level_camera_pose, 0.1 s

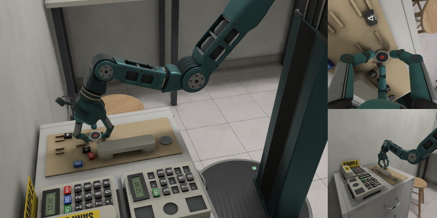R -220 667 801, -2 97 23, 71 -15 69, 41, tips 0 -29 152, 25 14 152, -25 14 153. Base. Camera 696, 0 58 81, 100 0 0
R445667450498597523571485569041t500500500i500500500m500500500 B500500500

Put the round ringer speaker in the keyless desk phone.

R445667450498597523571485569039t500501500i499499500m501499500
